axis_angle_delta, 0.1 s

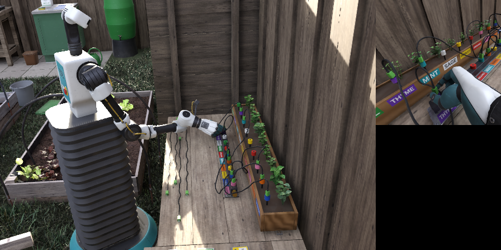R 624 -343 66, 84 2 -54, 10 -99 12, 5, tips 22 33 123, 16 61 125, 7 45 63, -10 43 56, -22 42 51. Base. Camera -424 -1849 1066, 43 77 -47, 86 -51 -6

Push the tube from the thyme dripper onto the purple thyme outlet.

position: 0.1 -0.1 1.3; rotation: 0.99 -0.09 -0.07 3.5; gripper: 0.5; thumb: -0.2 -0.1 0.1; index: -0.1 0.1 0.0; middle: 0.0 -0.1 0.1; ring: 0.0 -0.1 0.2; little: 0.1 -0.1 0.1
base: 0.0 0.0 0.0
